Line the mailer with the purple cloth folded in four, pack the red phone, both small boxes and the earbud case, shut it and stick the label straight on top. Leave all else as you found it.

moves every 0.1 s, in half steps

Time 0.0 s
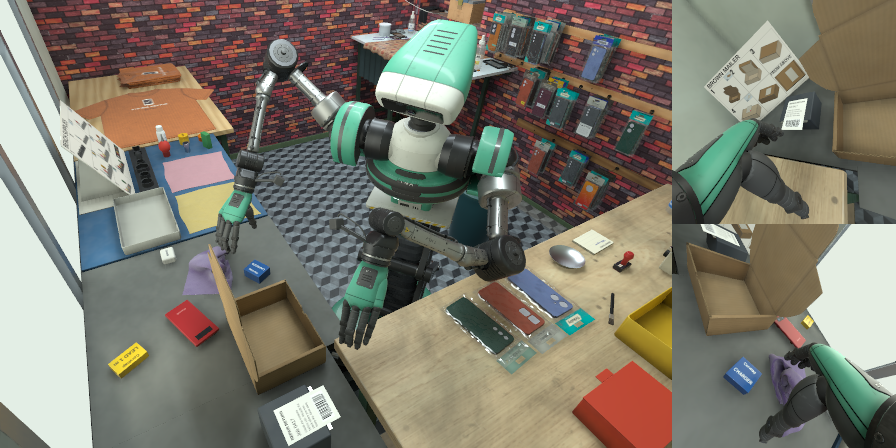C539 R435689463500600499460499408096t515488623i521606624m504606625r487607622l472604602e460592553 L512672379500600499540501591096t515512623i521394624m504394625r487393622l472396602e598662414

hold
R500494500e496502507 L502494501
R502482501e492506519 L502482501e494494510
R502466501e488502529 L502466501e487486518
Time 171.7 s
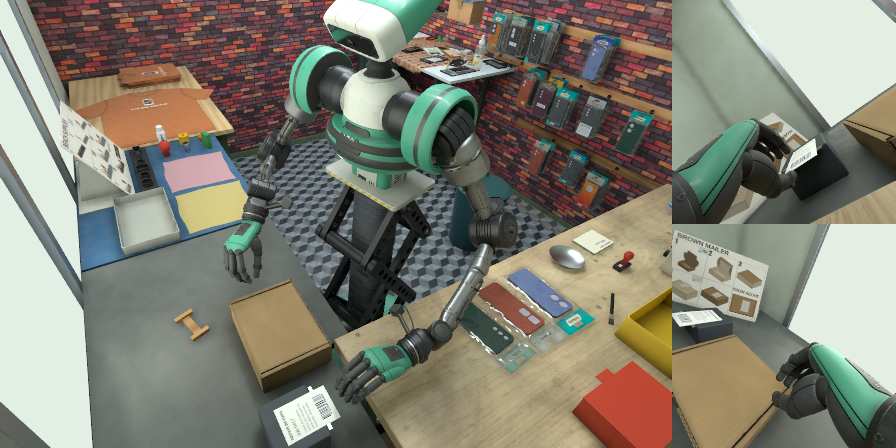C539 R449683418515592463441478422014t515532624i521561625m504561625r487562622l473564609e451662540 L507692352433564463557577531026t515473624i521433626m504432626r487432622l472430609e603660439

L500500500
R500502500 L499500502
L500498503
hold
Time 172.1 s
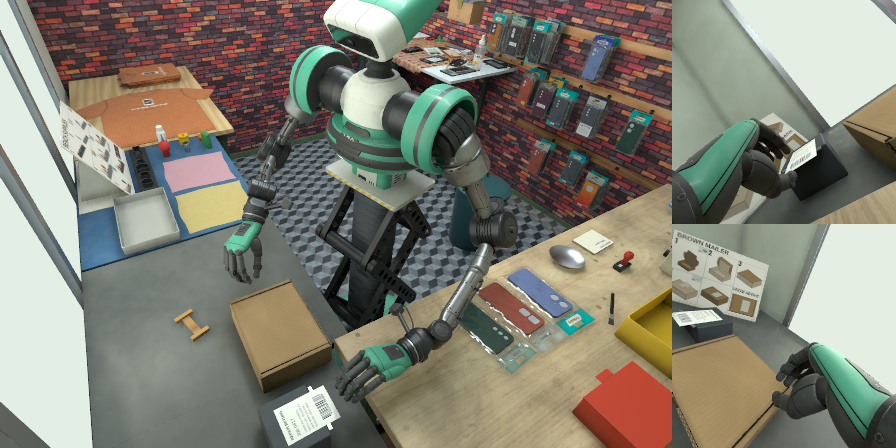C539 R449683418515592463441478422014t515532624i521561625m504561625r487562622l473564609e451662540 L507692353433564463557577531026t515473624i521433626m504432626r487432622l472430609e603660440

hold
L497502500
L483518496
L467532493
L458524488
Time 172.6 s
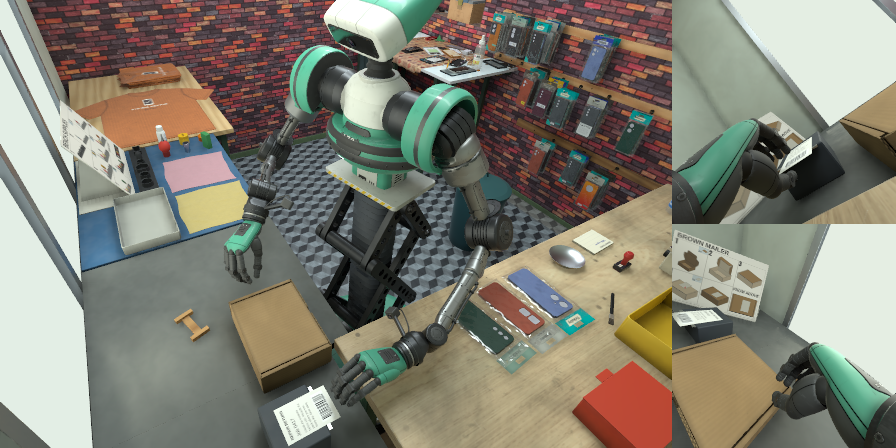C539 R449683418515592463441478422014t515532624i521561625m504561625r487562622l473564609e451662540 L503696352433564463556577531026t515473624i521433626m504432626r487432622l472430609e599663439

L462510483
L476500488
hold
hold
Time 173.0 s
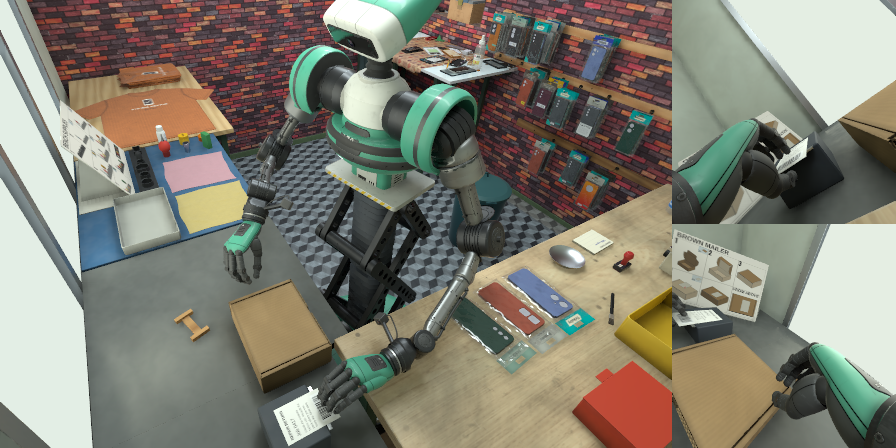C539 R449683418515592463441478422014t515532624i521561625m504561625r487562622l473564609e451662540 L498697350433564463557577531026t515473624i521433626m504432626r487432622l472430609e595664436

Lt500496500i500504500m500504500r500503500l500503500
L500500500t500494500i500506500m500506500r500505500l500505500
Li500506500r500505500l500505500
Lt500495500i500506500m500506500r500505500l500505500
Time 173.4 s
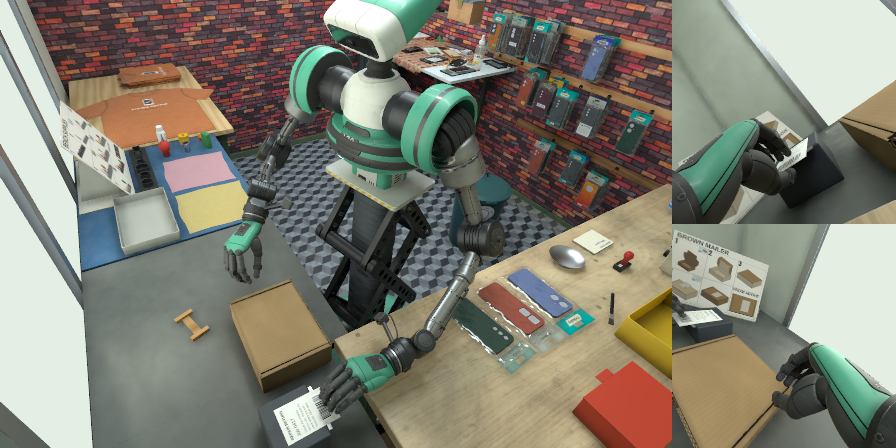C539 R449683418515592463441478422014t515532624i521561625m504561625r487562622l473564609e451662540 L498697350433564463557577531016t515469625i521438626m504438626r487436622l472434609e595664436

Lt500495500i500506500m500506500r500505500l500505500
Li500506500m500506500r500505500l500506500
Lt500495500i500506500m500506500r500506500l500506500
Lt500495500i500506500m500506500r500506500l500506500
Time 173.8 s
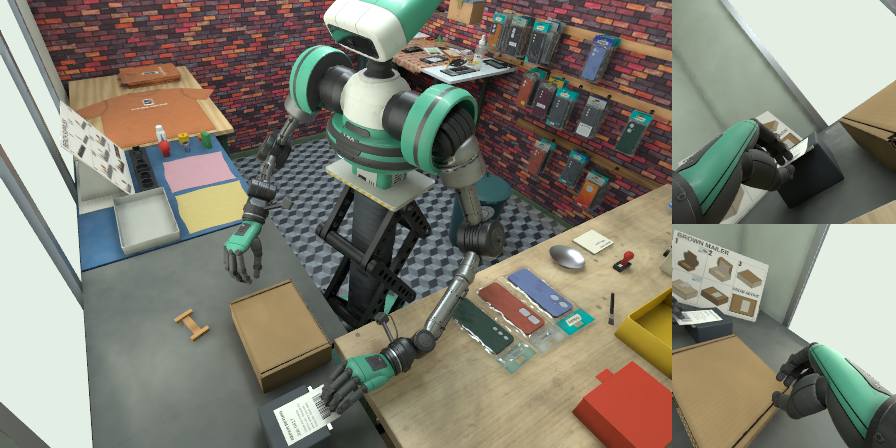C539 R449683418515592463441478422014t515532624i521561625m504561625r487562622l473564609e451662540 L498697350433564463557577531004t515464625i521445626m504444626r487443622l472441609e595664436

L500496500t500495500i500505500m500505500r500506500l500506500
L498480499i500502499m500501499
L497464497t500493498i500504498m500502498r500507500l501507500
L494452495t501490496i500505498m500503498
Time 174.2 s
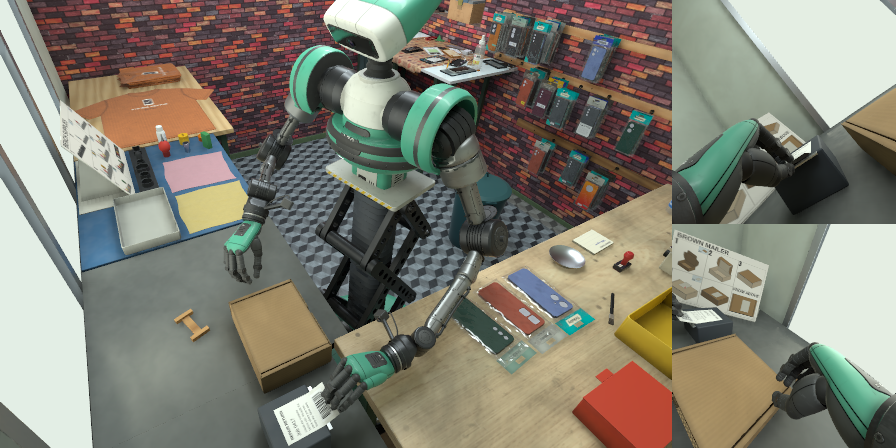C539 R449683418515592463441478422014t515532624i521561625m504561625r487562622l473564609e451662540 L498693349433564463557577531000t515462625i521449626m504447626r487449622l472447610e597663435

L492446494t501487494i500506497m500504498e531472469
L488440493t501488495i500504498e531468460
L485438493e528466458
L484438491e525466455
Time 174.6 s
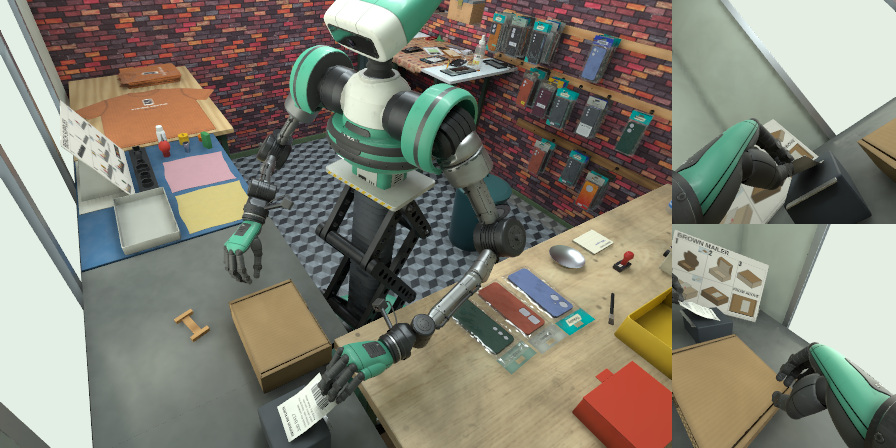C539 R449683418515592463441478422014t515532624i521561625m504561625r487562622l473564609e451662540 L496681348433565463557576531000t515461624i521451625m504448625r487453622l473451609e603656427

L484442491e520464457
L488464495e510476472
Le502492491
hold
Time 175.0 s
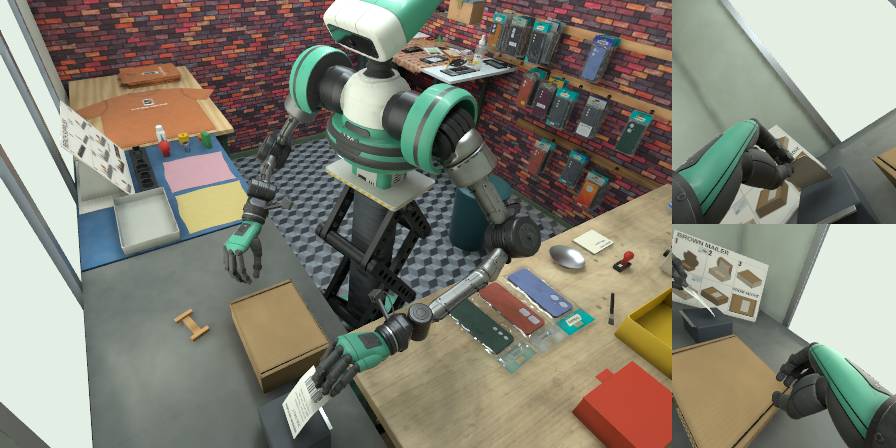C539 R449683418515592463441478422014t515532624i521561625m504561625r487562622l473564609e451662540 L493674347433565464557576531000t515461624i521451625m504448625r487453622l473451609e606651421

hold
L500498500
hold
L489500522
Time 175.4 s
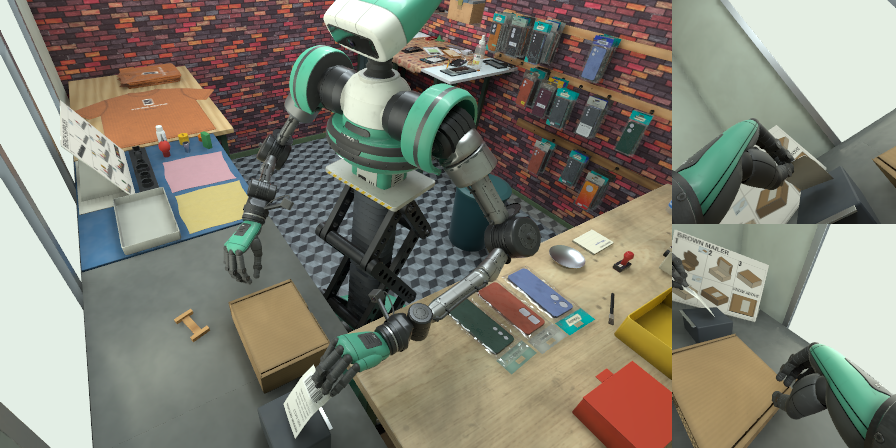C539 R449683418515592463441478422014t515532624i521561625m504561625r487562622l473564609e451662540 L493674347433565464557576531000t515461624i521451625m504448625r487453622l473451609e606651421

L470502561
L454502592
L449502601
L448502602e493518523
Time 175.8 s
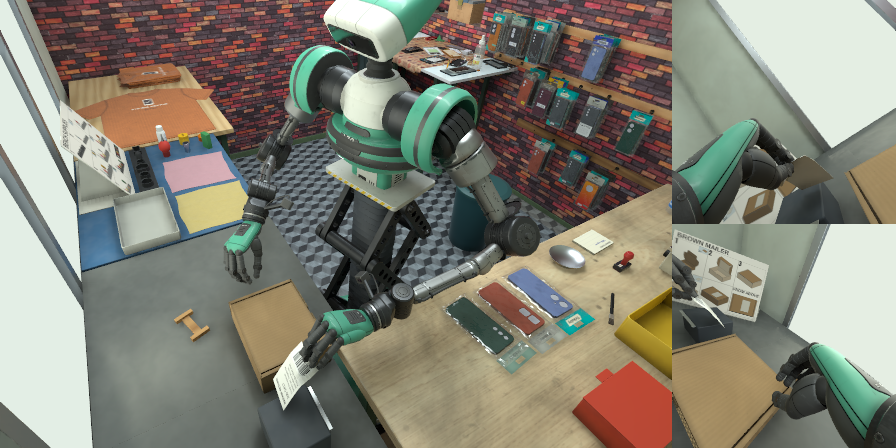C539 R449683418515592463441478422014t515532624i521561625m504561625r487562622l473564609e451662540 L485674364433565463557576531000t515461624i521451625m504448625r487453622l473451609e607652424

L449502601500498500500e485524527
L449502601
L449502601
L450506599e470532535
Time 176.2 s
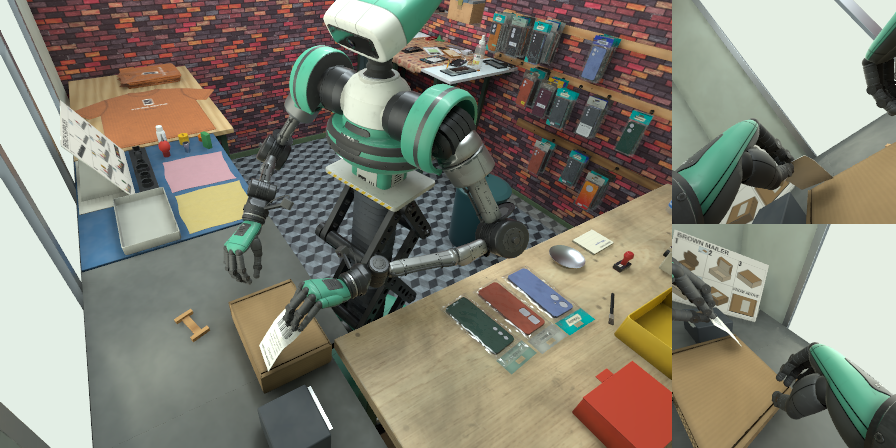C539 R449683418515592463441478422014t515532624i521561625m504561625r487562622l473564609e451662540 L475674385433564462556576532000t515461624i521451625m504448625r487453622l473451609e604658430

L453508593500500500500e467534545
L468518572
L492536543
R504508493 L515550523t502488496i500502499m500504498
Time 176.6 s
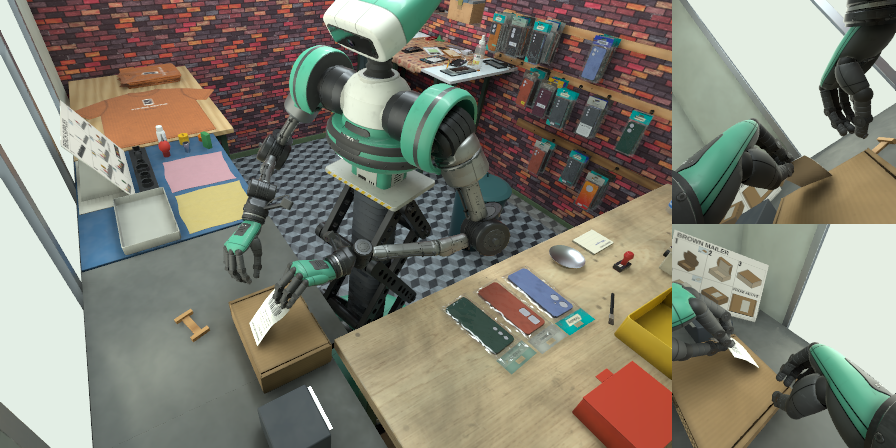C539 R449683418515592463441478422014t515532624i521561625m504561625r487562622l473564609e451662540 L469678400433564462556577532000t515461624i521451625m504448625r487453622l473451609e598663441

R508522478500498500500 L529552519
R509524474 L533546517e495502605
R504512485 L528544516501500498500e500496568
L521540512e521490491
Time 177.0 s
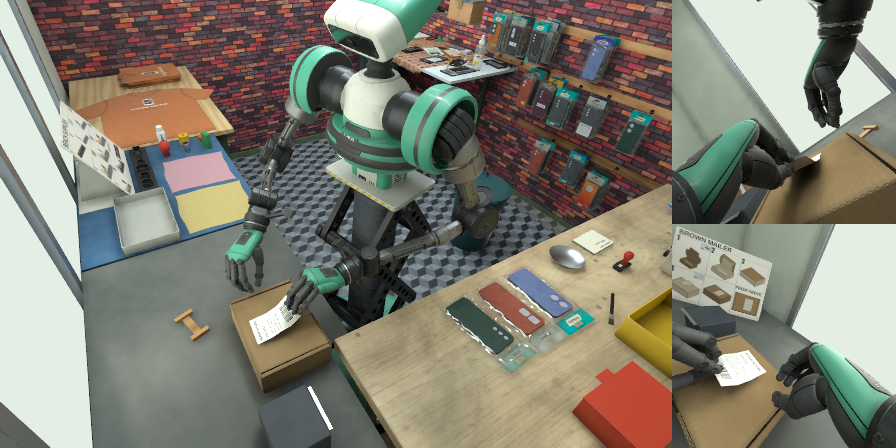C539 R450687414515592463442478422014t515532624i521561625m504561625r487562622l473564609e453663536 L475688403433564462556576532000t515461624i521451625m504448625r487453622l473451609e598664459

R500500500 L516536509e530486449
L516534506e524488450
L510524503r501502499e513492472
L504512501500500500500e505498488
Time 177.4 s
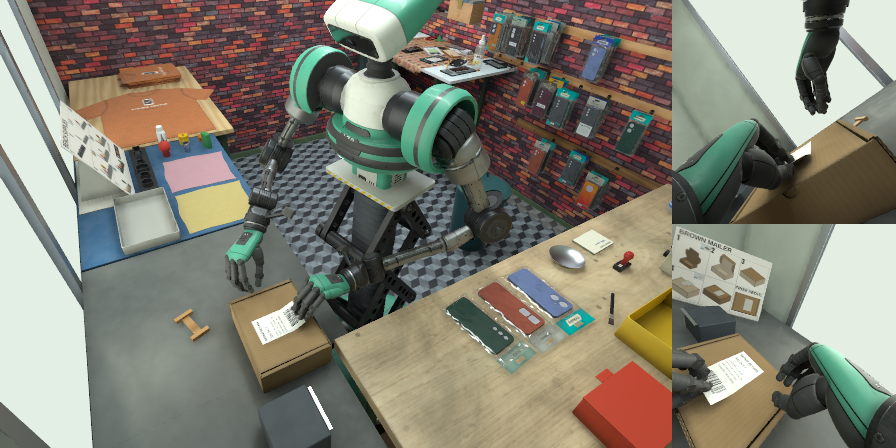C539 R450687414515592463442478422014t515532624i521561625m504561625r487562622l473564609e453663536 L478695405433564462556576532000t516462624i521451625m504450624r487452623l473451609e603662450

hold
hold
R520508464 L501500498500504500500t501488496i499502499m501501499r501504498
R539516429 L503500497500506500500
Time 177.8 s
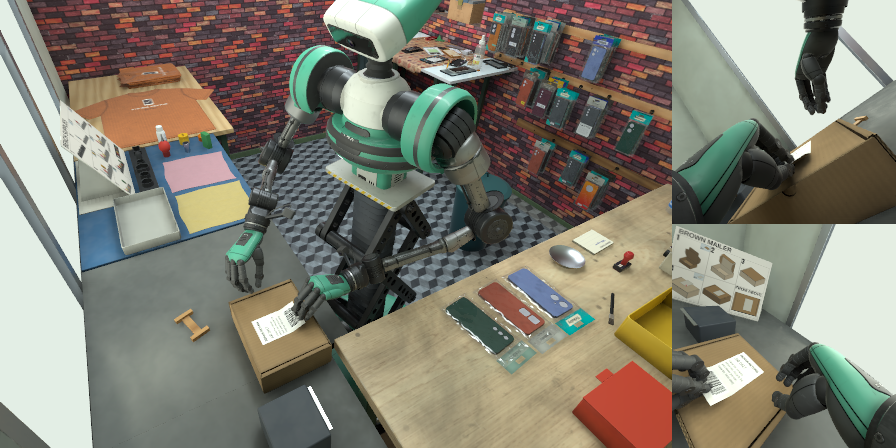C539 R451687412515592463442478422014t515532624i521561625m504561625r487562622l473564609e454664534 L478695405433564463556577531000t516462624i521451625m504450624r487452622l473451609e604661448

R550520409
R548522415
R536528436499500502500
R524534460
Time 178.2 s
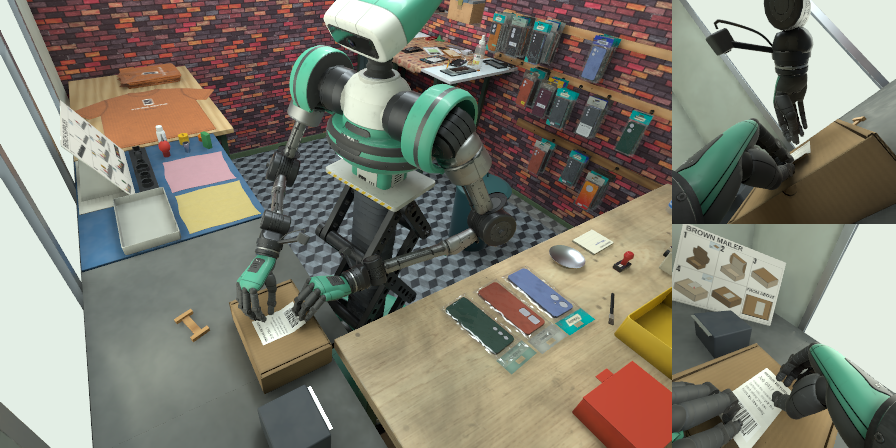C539 R461693395515592463442478421014t515532624i521561625m504561625r487562622l473564609e461666517 L478695405432564464557577530000t516462625i521451625m505450624r487452622l473451609e604661447

R511534481
R504528493
R501516498 Lt500488496i500501499m500500501r501504498
Rt499500500r500501500
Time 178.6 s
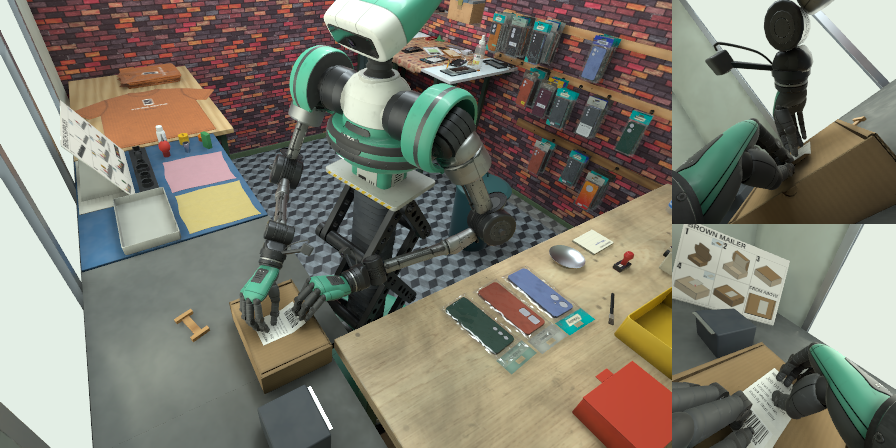C539 R462697392515591462443477422013t516533624i521561625m504561625r487561621l473564609e463666515 L478695405432564464557577530000t515462624i521451625m505450624r487452622l473451609e604661446

L500500500
Rr500501500
hold
Rr500501501 Lt500491497i500499500r501503498
Rt498498501 L500498500t500497499i500501500r500501499
L500494500t500501500i500499500m500499500r500499500
L500492500t500501500i500499500m500498500r500499500l500498500
